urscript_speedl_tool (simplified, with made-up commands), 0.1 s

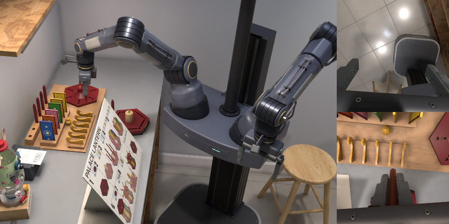R -301 1111 1533, -7 100 -1, -9 0 100, 12. L 330 983 983, 0 100 0, -82 0 58, 110. Base. Camera 1292, 3 62 79, 100 -5 0

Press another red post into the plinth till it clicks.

right: speedl(in_tool([-0.216, 0.064, 0.067, 0.00, 0.00, 0.00]), a=5)
right: rq_move(255)
left: speedl(in_tool([0.000, 0.000, 0.000, 0.00, 0.00, 0.00]), a=5)
left: rq_move(0)
set_base([0.000, 0.000, 0.00])
